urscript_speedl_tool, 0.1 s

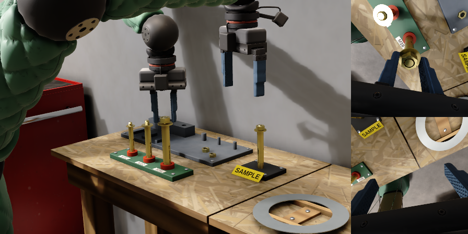R 129 256 1199, 0 100 0, 44 0 -90, 110. L -43 371 1400, 0 100 0, 100 0 -9, 33. Camera 506, -1 26 97, 100 5 0

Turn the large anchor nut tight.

speedl(in_tool([0.000, -0.001, 0.000, 0.00, 0.00, 0.00]), a=5) # right
rq_move(0) # right
speedl(in_tool([0.001, 0.000, 0.000, 0.00, 0.00, 0.00]), a=5) # left
rq_move(178) # left
